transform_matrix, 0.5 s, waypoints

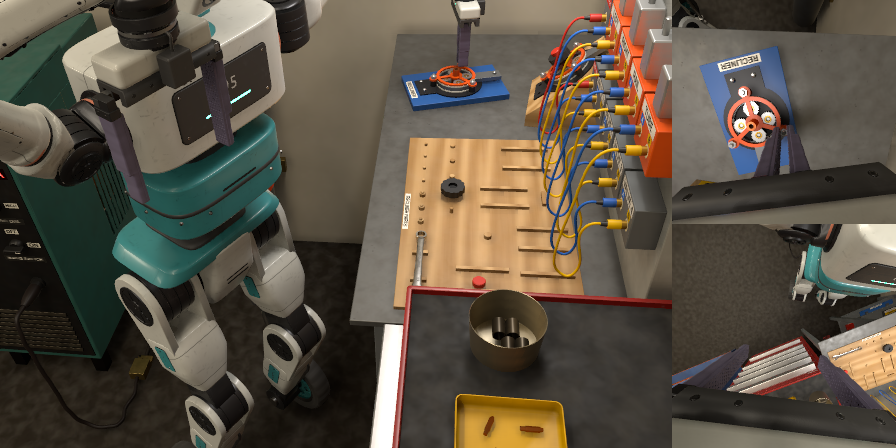R 330 -230 450, 0 0 -100, 0 100 0, 128. L 119 785 56, 0 0 -100, -66 75 0, 12. Base. Camera 944 -629 954, -51 55 -66, 77 63 -7
right matrix: -1.000 -0.001 -0.001 0.330 -0.001 1.000 -0.001 -0.230 0.001 -0.001 -1.000 0.450; gripper: 0.128
left matrix: -0.748 -0.664 -0.001 0.119 -0.664 0.748 0.001 0.785 0.000 0.001 -1.000 0.056; gripper: 0.012
base: 0.000 0.000 0.000

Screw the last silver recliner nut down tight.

right matrix: -1.000 0.000 0.000 0.330 0.000 1.000 -0.001 -0.230 0.000 -0.001 -1.000 0.450
left matrix: -0.949 0.317 -0.004 0.119 0.317 0.949 0.002 0.786 0.004 0.001 -1.000 0.056; gripper: 0.000
